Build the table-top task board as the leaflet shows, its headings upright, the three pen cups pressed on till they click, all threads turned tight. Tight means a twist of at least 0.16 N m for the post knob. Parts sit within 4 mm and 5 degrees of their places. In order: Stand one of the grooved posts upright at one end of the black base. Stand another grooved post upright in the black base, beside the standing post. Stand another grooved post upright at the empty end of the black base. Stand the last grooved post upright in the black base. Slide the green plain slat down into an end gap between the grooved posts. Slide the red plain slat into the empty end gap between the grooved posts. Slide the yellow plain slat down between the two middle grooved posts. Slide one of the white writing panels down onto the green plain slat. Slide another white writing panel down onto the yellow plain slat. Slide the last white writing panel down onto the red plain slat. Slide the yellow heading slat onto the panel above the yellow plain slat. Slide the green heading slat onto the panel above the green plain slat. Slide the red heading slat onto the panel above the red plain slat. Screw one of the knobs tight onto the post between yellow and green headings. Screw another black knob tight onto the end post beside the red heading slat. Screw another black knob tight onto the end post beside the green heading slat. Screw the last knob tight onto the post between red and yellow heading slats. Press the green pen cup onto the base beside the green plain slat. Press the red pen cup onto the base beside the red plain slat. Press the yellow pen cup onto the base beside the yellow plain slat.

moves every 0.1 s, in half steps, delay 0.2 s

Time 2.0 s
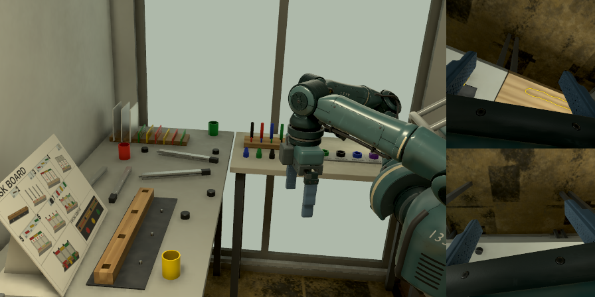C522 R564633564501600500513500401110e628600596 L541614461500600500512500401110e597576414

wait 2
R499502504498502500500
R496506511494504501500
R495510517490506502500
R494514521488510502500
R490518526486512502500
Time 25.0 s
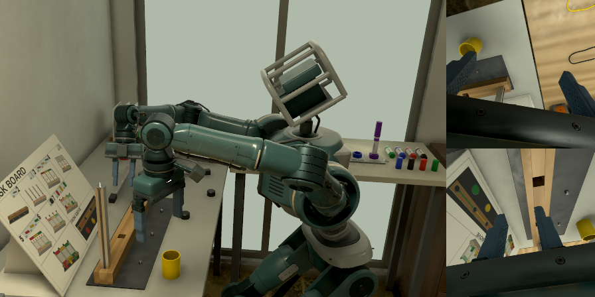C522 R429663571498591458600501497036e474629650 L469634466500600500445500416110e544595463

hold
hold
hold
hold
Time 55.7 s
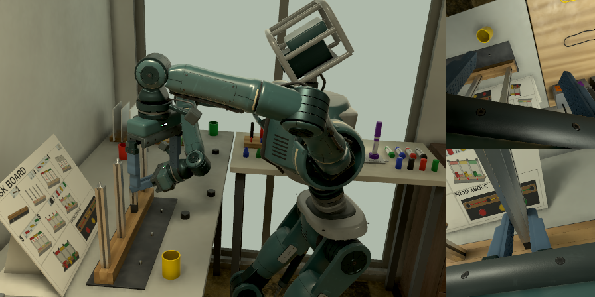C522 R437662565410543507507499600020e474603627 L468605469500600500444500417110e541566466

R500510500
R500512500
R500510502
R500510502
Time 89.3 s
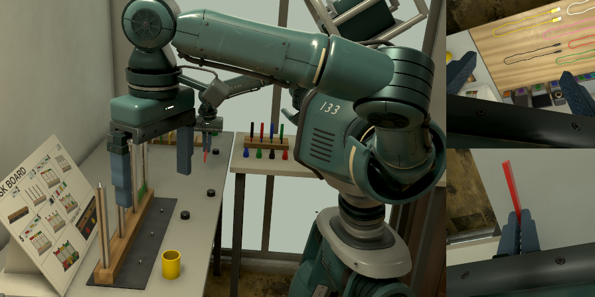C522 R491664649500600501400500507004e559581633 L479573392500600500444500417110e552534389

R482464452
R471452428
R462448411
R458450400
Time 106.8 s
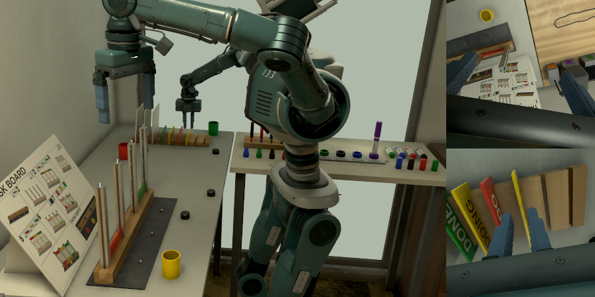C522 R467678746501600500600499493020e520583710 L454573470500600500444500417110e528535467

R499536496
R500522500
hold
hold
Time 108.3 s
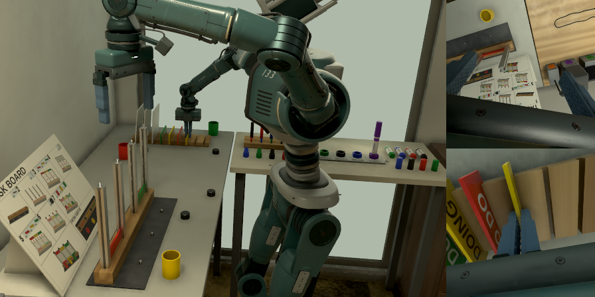C522 R468686743501600500600499493004e516586708 L455573470500600500444500417110e528535467

R506432466
R511432445e571480512
R515442433500502500500e568488508
R514458441
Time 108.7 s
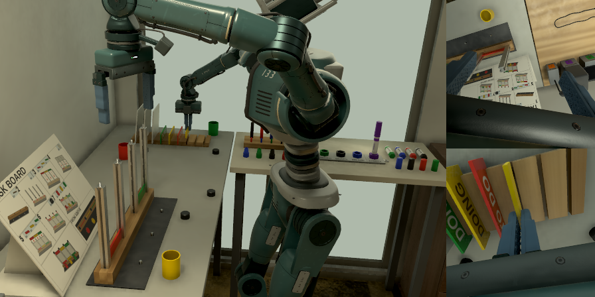C522 R468674739500600500600500493004e526581711 L454573470500600500444500417110e528535467

R511474456
R506488477
hold
hold
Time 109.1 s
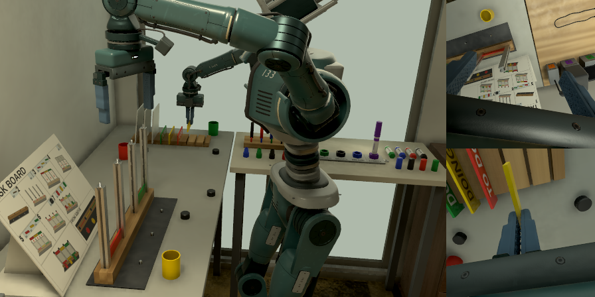C522 R470664727500600500600500492004e538578711 L455573470500600500444500417110e528534467

hold
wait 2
R500502500
hold
hold
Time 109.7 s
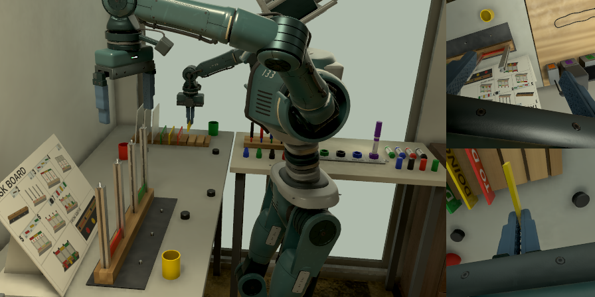C522 R471664726500600500600500492004e538578711 L454573470500600500444500417110e528534467

hold
B499502500
B498506500
B495511500
B493517500
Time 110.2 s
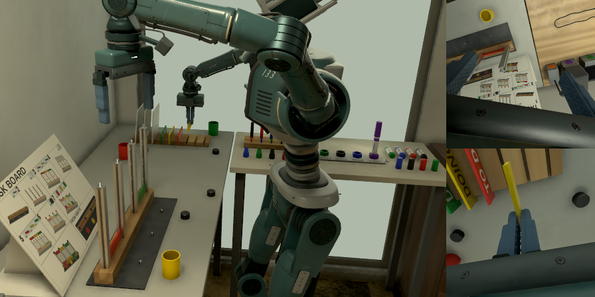C522 R471664726500600500600500492004e538578711 L455573469500600500444500417110e528534467

B490522500
B488526500
B487530500
B486533500
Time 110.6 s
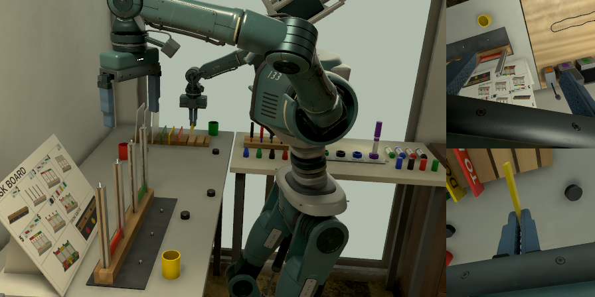C522 R475664720500600500600500492004e542578705 L459573463500600500444500417110e532534460

R500500498 B485534499
B485535499
B485534500
B486533500
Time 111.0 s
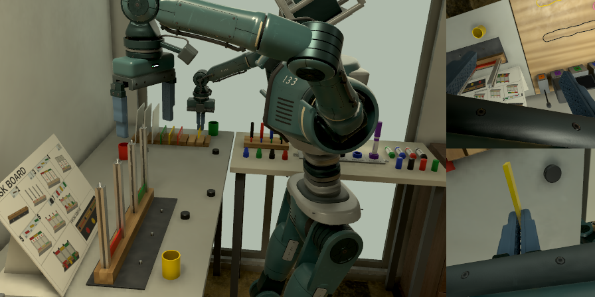C522 R484664707500600500600500492004e551578692 L467573450500600500444500417110e541534448

B487530500
B488527500
B490523500
B492518500
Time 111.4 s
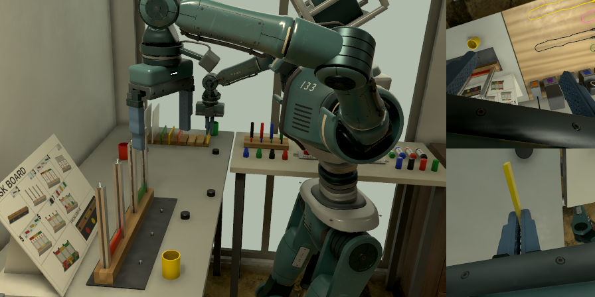C522 R493664693500600500600500492004e560578679 L477573437500600500444500417110e550534434

B495512500
B497506500
hold
hold
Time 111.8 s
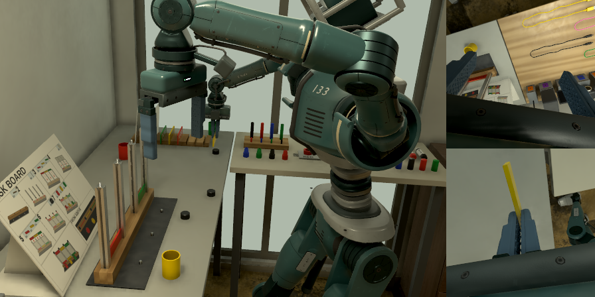C522 R498664686500600500600500492004e565578671 L482573429500600500444500417110e555535427

hold
hold
hold
R492482477
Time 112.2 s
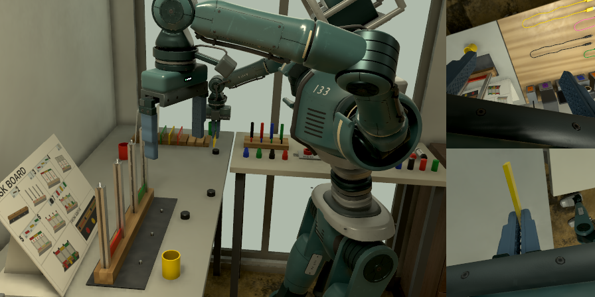C522 R498664686500600500600500492004e566578671 L482573430500600500444500417110e556534427

R482462452
R475448427
R472440407
R470440396
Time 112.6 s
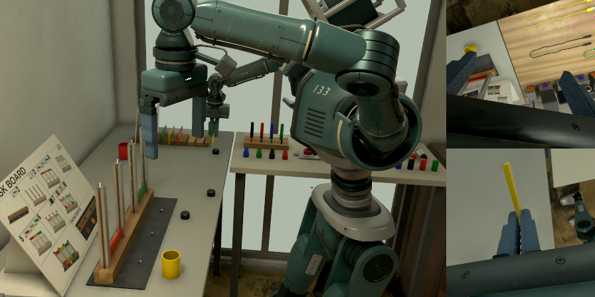C522 R496660680500600500600500492004e566578671 L482573430500600500444500417110e556534427

R471442391
R471448389
R470452387
R468454386
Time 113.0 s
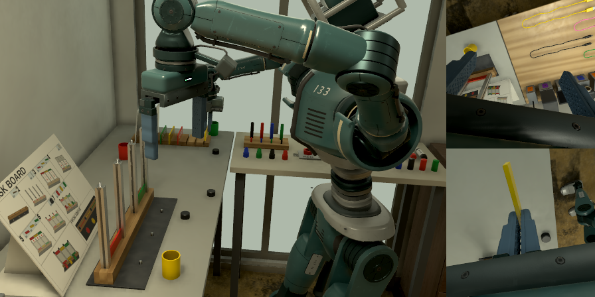C522 R490647658500600500600500492004e563578671 L482573429500600500444500417110e556534427

R466458386
R464460384
R462462385
R458464387e398502459 Le500500500
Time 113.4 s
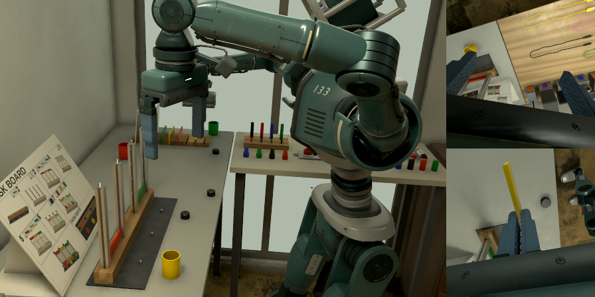C522 R482637633500600500600500492004e549580669 L482573429500600500444500417110e556534427

R456466388e396494449
R452466388500500500500e398494440
R450468389e402494428
R446470390e406492417
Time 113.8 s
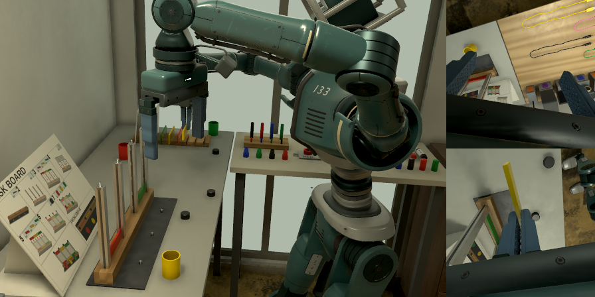C522 R473628608500600500600500492004e526581661 L482573429500600500444500417110e556534427

R444472390e416488411
R441472391e424482403
R439474393
R435478394
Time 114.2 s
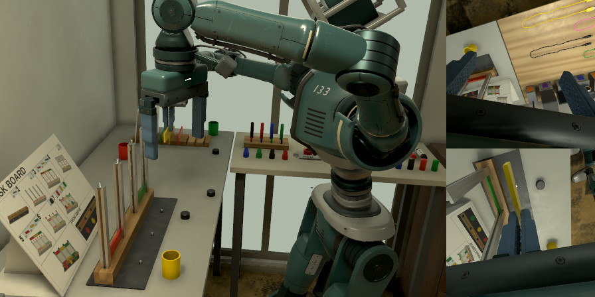C522 R461622584500600501600500492004e505579643 L482573429500600500444500417110e556534427

R431480396
R433486406500498502500
R439490417
R456502445
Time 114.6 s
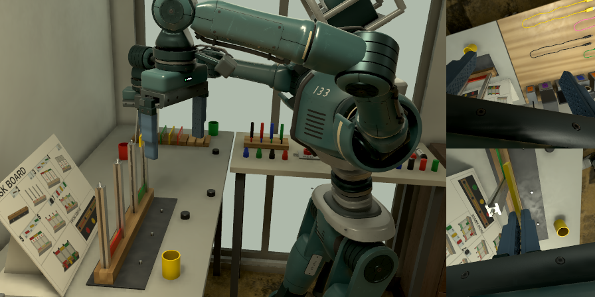C522 R446617560501600501600499492004e492575618 L482573429500600500444500417110e555535427

R475512472
R488512492
hold
hold
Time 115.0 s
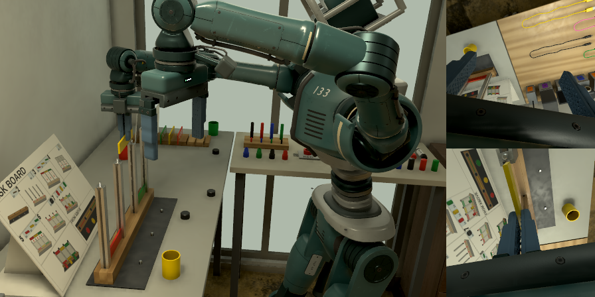C522 R437616547500600501600500492004e488574601 L482573429500600500444500417110e555535427

hold
hold
R498500502
hold
R500500502
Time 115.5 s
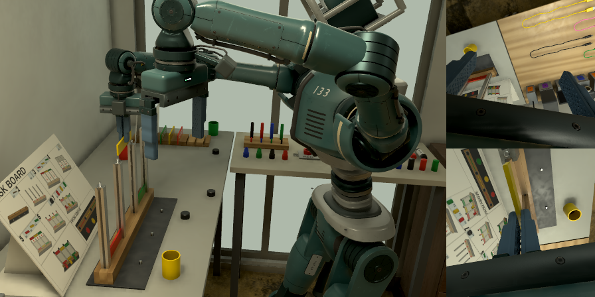C522 R436617547499600501600501493004e488574600 L482573429500600500444500417110e555535427

hold
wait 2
R500502500
R498506500
R498510500
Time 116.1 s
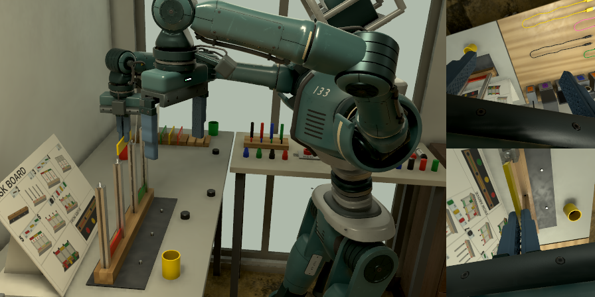C522 R436617547499600501600501493004e488574601 L482573429500600500444500417110e555535427

R500512500500500498500
R500512500
R500510500
R500510500
